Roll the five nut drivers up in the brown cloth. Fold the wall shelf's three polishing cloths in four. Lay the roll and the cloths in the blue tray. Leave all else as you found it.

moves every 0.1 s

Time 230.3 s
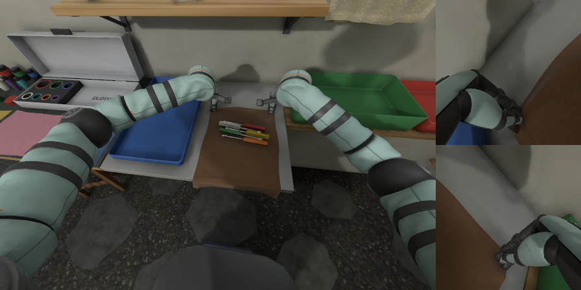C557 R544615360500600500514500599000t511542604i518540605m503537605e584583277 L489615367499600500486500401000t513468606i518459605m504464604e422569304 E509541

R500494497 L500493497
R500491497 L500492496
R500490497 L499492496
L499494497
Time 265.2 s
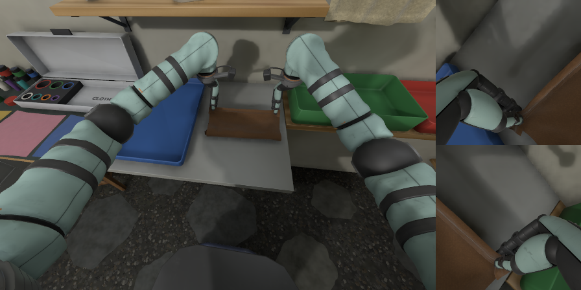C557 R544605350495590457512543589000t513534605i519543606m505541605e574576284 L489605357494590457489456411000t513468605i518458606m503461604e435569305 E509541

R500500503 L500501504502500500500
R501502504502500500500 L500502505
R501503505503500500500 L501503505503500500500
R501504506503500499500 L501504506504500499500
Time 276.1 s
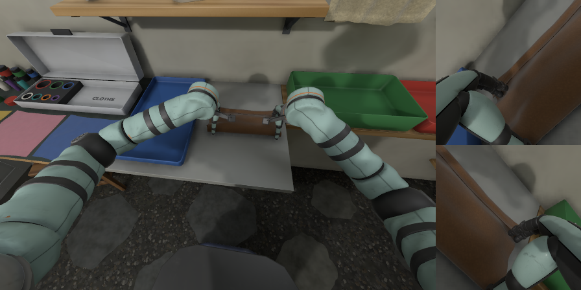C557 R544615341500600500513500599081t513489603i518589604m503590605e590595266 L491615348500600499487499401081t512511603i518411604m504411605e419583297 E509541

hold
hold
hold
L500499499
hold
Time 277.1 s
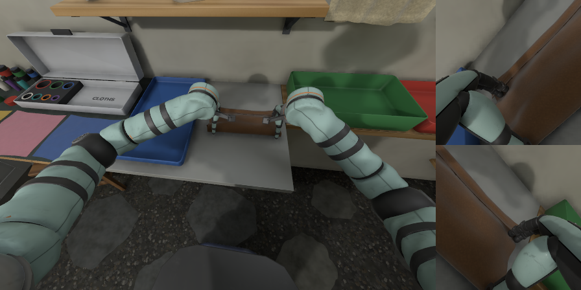C557 R545615342500600500513500599081t513490603i518588604m503589605e590595266 L491615349500600499487499401081t512509603i518412605m504411605e419583297 E509541

Ri500491501 Li500507501
Rt500506500i500493500m500495500 Lt500493501i500506500m500505500
Rt500503500i500494500m500495500 Lt500493500i500505500m500505500
Rt500504500i500494500m500495500 Lt500494500i500505500m500505500
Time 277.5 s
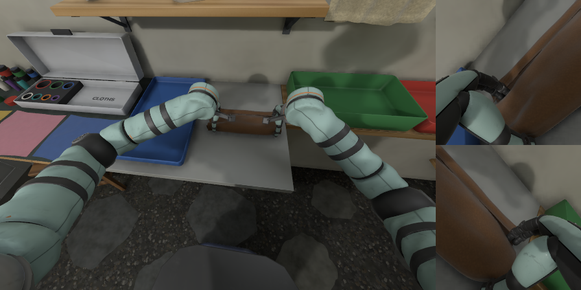C557 R545615342500600500513500599067t513500605i518578605m503583605e590595266 L491615349500600499487499401067t512499605i518421605m504417605e419583297 E509541

Rt500505500i500494500m500495500 Lt500495500i500505500m500505500
Ri500494500m500495500 Lt500494500i500505500m500505500
Rt500504500i500494500m500495500 Li500505500m500505500
Rt500504500i500494500m500495500 Lt500495500i500505500m500505500
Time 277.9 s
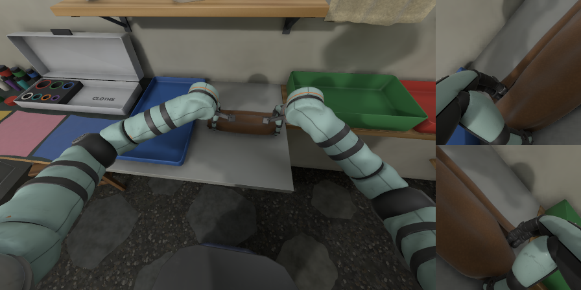C557 R545615342500600500513500599055t513505605i518569605m503576605e590595266 L491615349500600499487499401053t513492604i518428605m504424605e419583297 E509541

Rt500504500i500494500m500495500 Lt500496500i500505500m500505500
Rt500504500i500495500m500495500 Lt500496500i500505500m500505500
Rt500504500i500495500m500495500 Lt500496500i500505500m500505500
Rt500504500i500495500m500495500 Lt500496500i500505500m500505500
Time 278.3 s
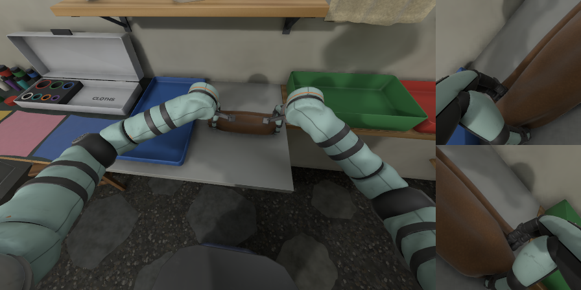C557 R545615342500600500513500599044t513510605i518563605m503570605e590595266 L491615349500600499487499401043t513487604i518433605m504430605e419583297 E509541

Rt500504500i500495500m500495500 Li500505500m500505500
Rt500504500i500496500m500495500 Lt500497500i500505500m500505500
Rt500504500i500496500m500495500 Lt500496500i500505500m500505500
Rt500504500i500495500m500495500 Li500505500m500505500
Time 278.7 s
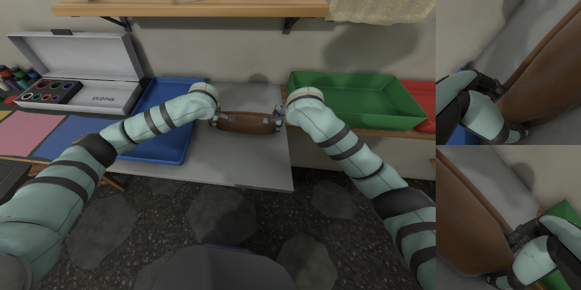C557 R545615342500600500513500599034t513514605i518559605m503564605e590595266 L491615349500600499487499401033t513483604i518439605m504437605e419583297 E509541

Rt500505500i500495500m500495500 Lt500496500i500505500m500505500
Rt500505500i500495500m500495500 Lt500496500i500505500m500505500
Rt500505500i500495500m500495500 Lt500496500i500505500m500505500
Rt500505500i500495500m500495500 Lt500496500i500506500m500505500
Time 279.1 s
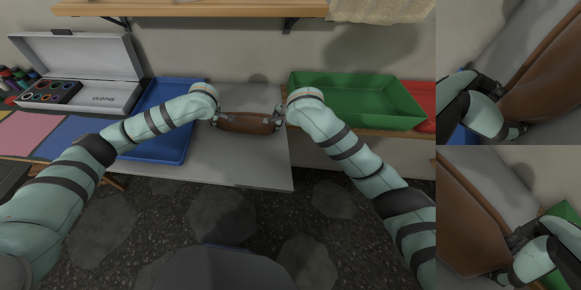C557 R545615342500600500513500599024t513519605i518553606m503558605e590595266 L491615349500600499487499401023t513479605i518444606m504443605e419583297 E509541

Rt500505500i500494500m500495500 Lt500496500i500506500m500505500
Rt500506500i500494500m500495500 Lt500495500i500506500m500505500
Rt500506500i500493500m500495500 Lt500495500i500507500m500505500
Rt500506500i500492500m500495500 Lt500495500i500507500m500505500
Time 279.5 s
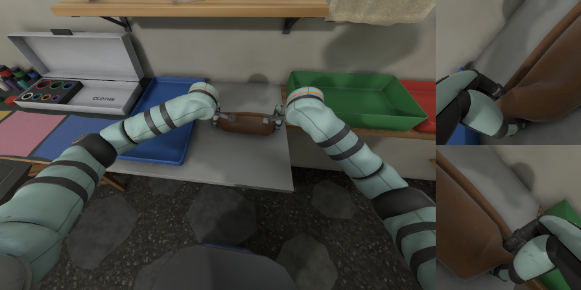C557 R545615342500600500513500599012t513525605i518548607m503551605e590595266 L491615349500600499487499401012t513475605i518451606m504449606e419583298 E509541

Rt500507500i499491499m500495500 Lt500495500i500508500m500506500
Rt500507500i499491498m500495500 Lt500495500i500508499m500506500
Rt500508499m500494499 Lt500494500i500509498m500506500
Rt500508499i500496499m500494500 Lt500493499m500506499
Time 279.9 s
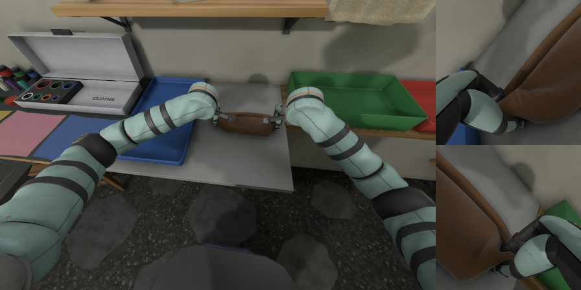C557 R545615342500600500513500599003t512528606i518544606m503545605e590595266 L491615349500600499487499401004t513473606i519457606m504455606e419583298 E509541

Rt500504499m500495500 Lt500497499i499504499m500506499
Rt501503499m500495500 Lm500506499
Rt501508498i499494498m500499499 Lt500490498i499506498m500502499
Rt503520493i498487494m500497497 Lt501479493i498513494m500505496
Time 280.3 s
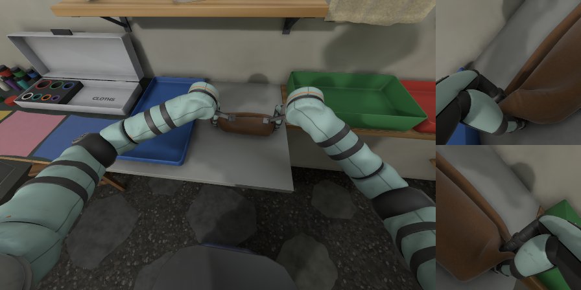C557 R545615342500600500513500599000t512529606i519544606m503540605e590595266 L491615349500600499487499401003t513474606i518457606m504458606e419583298 E509541

Rt504530487i497481491m501494496 Lt503469486i497520490m500508494
Rt505532484i496478489m501493496 Lt504466483i495522488m501511493
Li494520489m501511494
Lm503509495
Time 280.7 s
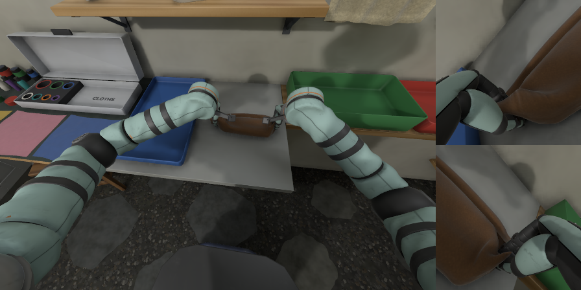C557 R545615342500600500513500599000t511533605i519543606m505538603e590595266 L491615349500600499487499401001t513471605i519458605m502458605e419583298 E509541

Lt504466484i496522488m502510495
L500499498
R500499498 Lm497510495
hold
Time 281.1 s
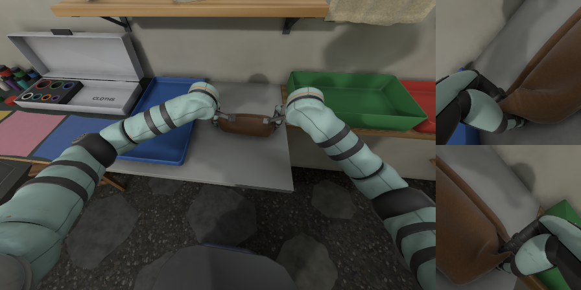C557 R545615342500600500513500599000t511533605i519543606m505538603e590595266 L491615349500600499487499401001t513471606i519458605m507458605e419583298 E509541

hold
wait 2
L499500498
hold
R499499498
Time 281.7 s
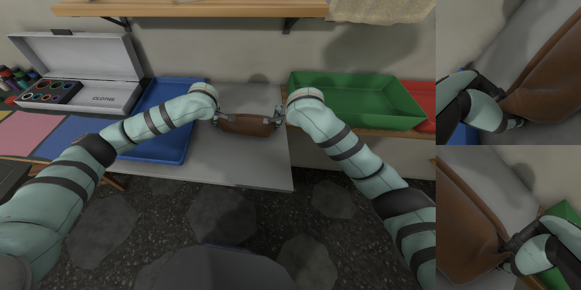C557 R545615342500600500513500599000t511533605i519543606m505538603e590595266 L491615348500600499487499401001t513471606i519458605m507457605e419583298 E509541

hold
hold
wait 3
L499500498
R500499498
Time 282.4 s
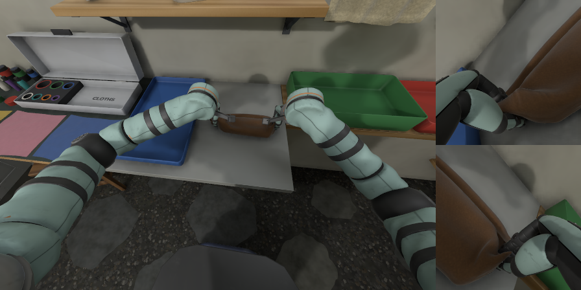C557 R544615342500600500513500599000t511533605i519543606m505538603e590595266 L490615348500600499487499401001t513471606i519458605m507457605e419583298 E509541

hold
hold
hold
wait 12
R500497499 L500498499
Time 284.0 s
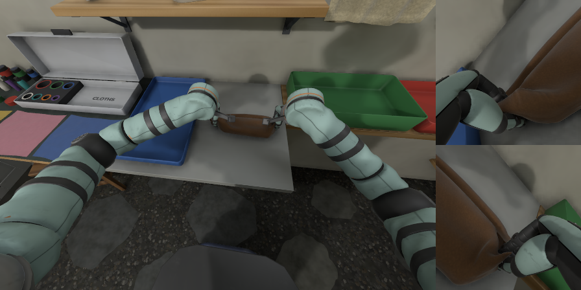C557 R545615341500600500513500599000t511533605i519543606m505538603e590595266 L490615348500600499487499401001t513471606i519458605m507457605e419583298 E509541

R500496499 L500496499
R499494499 L500494499
R499491499 L500492499
R499490499 L500490498501500499500
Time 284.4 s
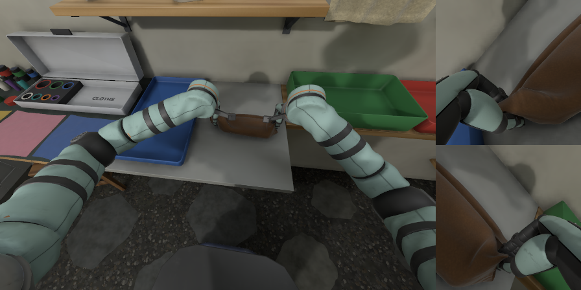C557 R544613341500600500513500599000t511533605i519543606m505538603e590594267 L491613348500600500487500401001t513471606i519458605m507457606e419583298 E509541

R499490499 L500490498
R499489499 L500490499
R499489499 L500490499
R500489499 L501489499
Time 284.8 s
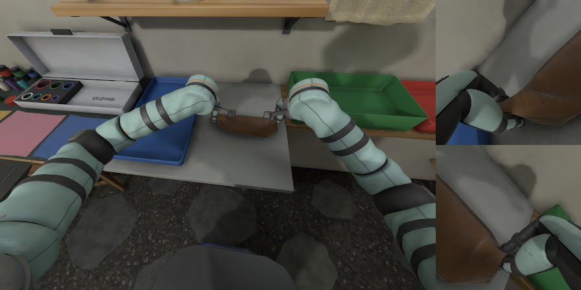C557 R544609341500600500513500599000t511533605i519543606m505538603e590593268 L491609348501600500487500401001t513471606i519458605m507457606e419581298 E509541

R499489499 L501489499
R499490499 L500490499
R499491499 L500491499
R499493499 L500493498500501500500
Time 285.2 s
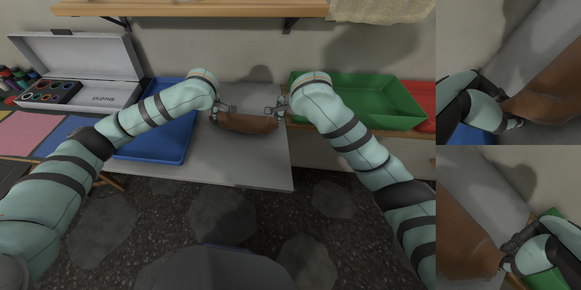C557 R544605341500600500513500599000t511534605i519543606m505538603e589591269 L491605348501600500487500401001t513471606i519458605m507457606e419579299 E509541

R500495499 L500495498
R500496499 L500496499
hold
hold
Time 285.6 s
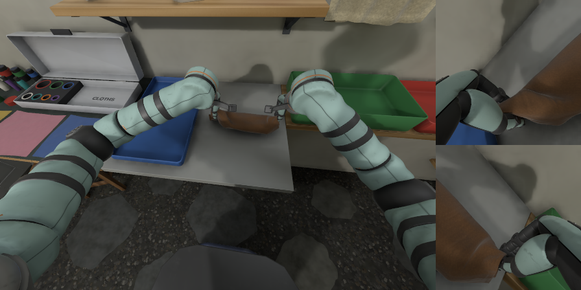C557 R544605341500600500513500599000t511534605i519543606m505538603e589590270 L491605348500600500487500401001t513471606i519458605m507457606e419579299 E509541

hold
hold
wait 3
R500496498 L500496499
R500494498 L500494499
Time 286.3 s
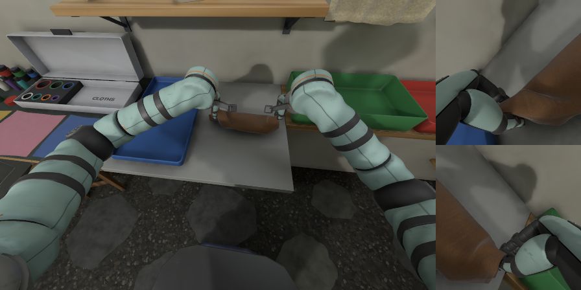C557 R544604341500600500513500599000t511534605i519543606m505538603e589590270 L491604348500600500487500401001t513471606i519458605m507457605e419579300 E509541

R499491499 L500493499
R499489499 L500491498
R500487499 L500489498
R500486498 L500489499500499500500
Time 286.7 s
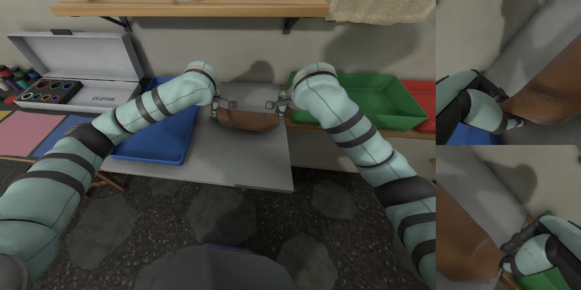C557 R544600341500600500513500599000t511534605i519543606m505538603e589588271 L491601348501600500487500401001t513471606i519458605m507457606e419577300 E509541

R500486498 L500489499
R500486499 L500488499
R499487499 L499489499
R499489499 L499490498
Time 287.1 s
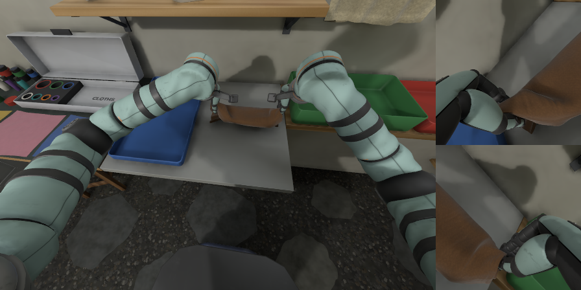C557 R544596341500600500513500599000t511534605i519543606m505538603e589586273 L491598348500600500487500401001t513471606i519458605m507457606e420574301 E509541

R500491499 L500492498
R500493498 L500494499
R500495498 L500496499
hold
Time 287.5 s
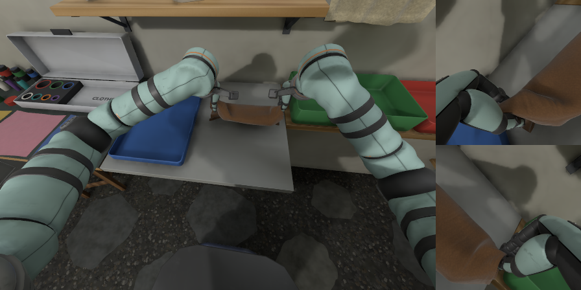C557 R544593341500600500513500599000t511534605i519543606m505538603e589584274 L491595348500600500487500401001t513471606i519458605m507457606e420573302 E509541

hold
hold
hold
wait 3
R500497499501499500500 L500497497
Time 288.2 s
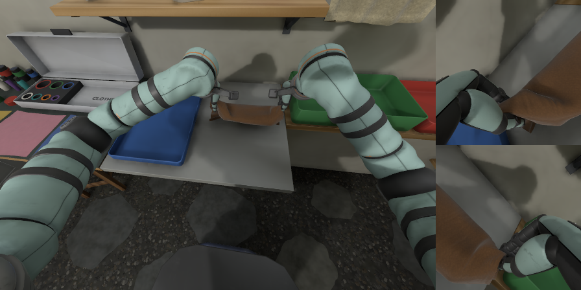C557 R544593341500600500513500599000t511534605i519543606m505538603e589584274 L491595348500600500487500401001t513471606i519458605m507457606e420573302 E509541

R501496500501497500500 L501496496500499501500
R502495501500496500500 L502495494500498501500
R503495501500495500500 L503495492500497500500
R503494502500494500500 L503495491500497500500
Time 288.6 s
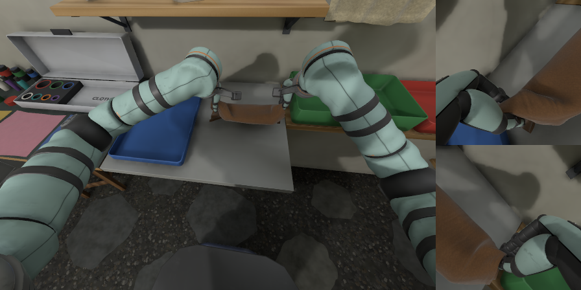C557 R544592342500600500508500600000t511534605i519543606m505538603e590584273 L492594346500600500490500401001t513471606i519458605m507457606e421572302 E509541

R503494502500494500500e499501501 L504494490500497500500
R503493502500493500500 L504494490500496500500
R503494502500493500500 L503494490500496500500
R503494502501493500500 L504493490500497500500
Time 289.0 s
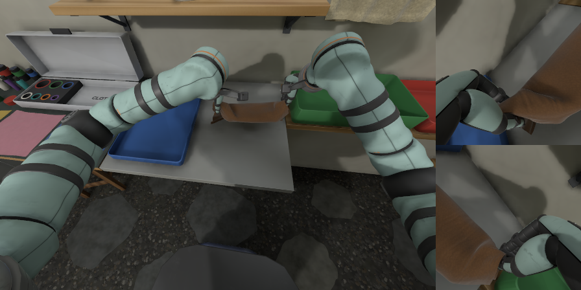C557 R546590343500600500497500600000t511534605i519543606m505538603e590583273 L494592342499600500496500400001t513471606i519458605m507457606e422570303 E509541

R503493502501493500500 L504494489500497500500e506499501
R503494502500494500500 L503494490500497500500
R502495501500495500500 L503494492500497500500
R502495500500496499500 L502496493
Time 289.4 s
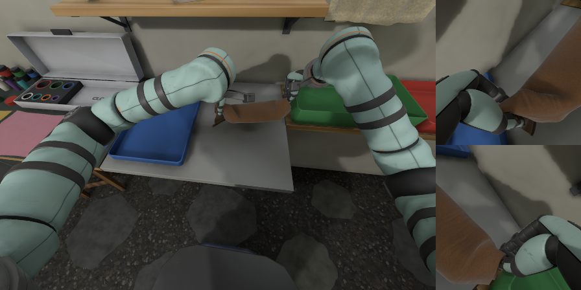C557 R547588345500600501487499599000t511534605i519543606m505538603e591583273 L495591338499600500500500400001t513471606i519458605m507457606e424568304 E509541

R502496500500497500500 L501497495500499500500
R501497500500498500500 L500497497
L500497498
hold
